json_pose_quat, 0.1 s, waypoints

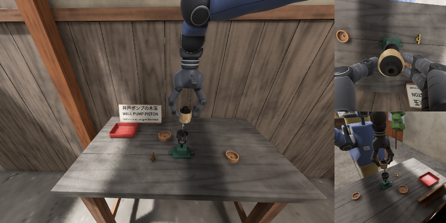R 588 -79 249, 1 0 -100, 1 100 0, 46, tips 0 -35 176, 15 34 178, -15 34 178. Camera 145 -3 494, 88 0 -48, 0 -100 0
{"arm": {"position": [0.588, -0.079, 0.249], "rotation": [0.004, 0.005, 1.000, 0.002], "gripper": 0.046, "thumb": [0.000, -0.035, 0.176], "index": [0.015, 0.034, 0.178], "middle": [-0.015, 0.034, 0.178]}}

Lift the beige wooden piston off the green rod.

{"arm": {"position": [0.583, -0.129, 0.257], "rotation": [-0.001, 0.001, 1.000, 0.001], "gripper": 0.032, "thumb": [0.000, -0.016, 0.171], "index": [0.015, 0.019, 0.174], "middle": [-0.015, 0.020, 0.174]}}
